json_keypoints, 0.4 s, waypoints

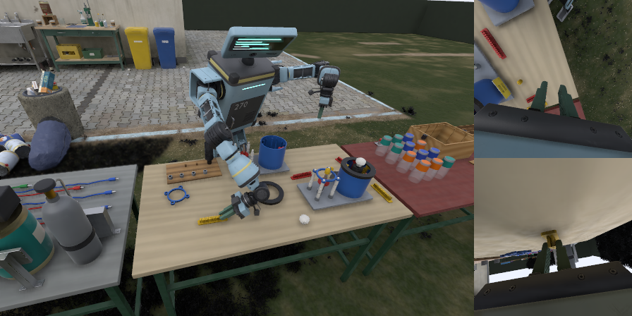R 501 -473 27, -36 -75 -56, 90 -43 0, 13. L 408 313 271, 0 0 -100, -51 86 0, 23. Base. Camera 1024 -860 833, -61 53 -59, 63 78 4
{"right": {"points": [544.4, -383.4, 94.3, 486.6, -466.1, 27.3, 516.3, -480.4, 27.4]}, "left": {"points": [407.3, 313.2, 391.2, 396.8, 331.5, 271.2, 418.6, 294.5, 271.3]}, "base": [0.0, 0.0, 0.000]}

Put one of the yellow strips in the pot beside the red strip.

{"right": {"points": [543.5, -381.2, 124.9, 487.7, -464.7, 57.7, 513.0, -476.3, 57.0]}}
